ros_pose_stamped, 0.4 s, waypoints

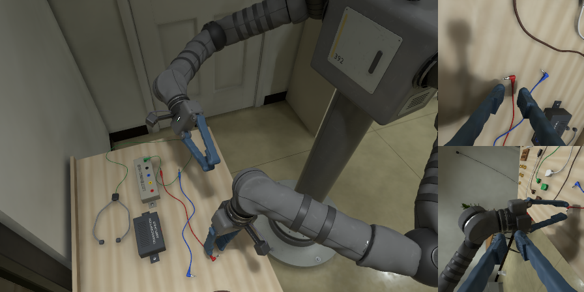R 562 49 226, -3 97 -26, 42 -22 -88, 14. L 615 179 42, 36 -3 -93, 93 0 36, 22. Camera 723 413 784, -28 -56 -78, -89 45 0
right_pose: {position: {x: 0.5622, y: 0.0488, z: 0.2260}, orientation: {x: -0.772, y: -0.182, z: -0.120, w: 0.598}}
right_gripper: {position: 0.0143}
left_pose: {position: {x: 0.6152, y: 0.1790, z: 0.0424}, orientation: {x: 0.697, y: 0.693, z: 0.120, w: 0.140}}
left_gripper: {position: 0.0219}

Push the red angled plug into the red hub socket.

right_pose: {position: {x: 0.5622, y: 0.0488, z: 0.2260}, orientation: {x: -0.772, y: -0.183, z: -0.118, w: 0.597}}
left_pose: {position: {x: 0.6259, y: 0.1780, z: 0.0324}, orientation: {x: 0.673, y: 0.735, z: 0.047, w: 0.063}}
left_gripper: {position: 0.0169}
